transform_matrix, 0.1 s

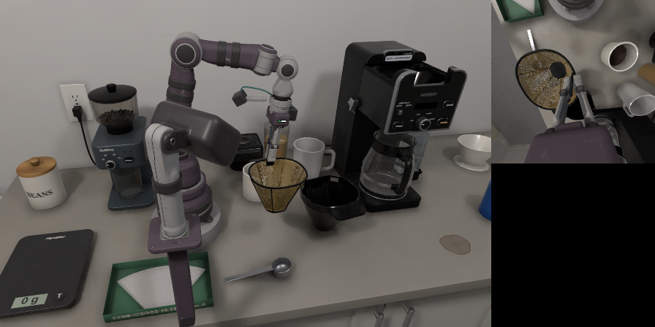R 200 -35 220, -13 -1 -99, -10 99 0, 3. Camera 32 -668 601, 15 84 -53, 98 -17 0
matrix: -0.987 -0.101 -0.128 0.200 -0.100 0.995 -0.014 -0.035 0.129 -0.001 -0.992 0.220; gripper: 0.003

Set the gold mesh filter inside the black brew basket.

matrix: -0.984 -0.135 -0.119 0.263 -0.134 0.991 -0.020 -0.014 0.121 -0.003 -0.993 0.234; gripper: 0.000
